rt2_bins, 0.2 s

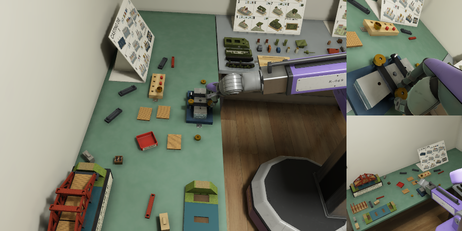R 637 -82 77, 0 0 -100, 40 -92 0, 16, tips 15 30 122, 24 60 122, 6 62 123, -8 30 74, -17 31 66. Base. Camera 758 807 975, 3 -66 -75, -100 -7 2

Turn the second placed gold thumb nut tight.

0 128 127 128 129 127 100 251 128 128 128 128 128 128 128 128 128 128 128 127 128 128 127 128 128 128
